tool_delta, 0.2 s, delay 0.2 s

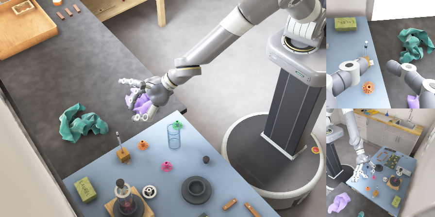R -174 1095 852, -74 66 -13, -31 -16 94, 27, tips 0 -32 175, 30 122 159, 0 18 176, -30 122 159. Base. Camera 2192, -5 79 62, 100 6 0

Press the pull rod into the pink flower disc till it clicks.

R505481546519497495507t500502501i500503498m500509503r500503498
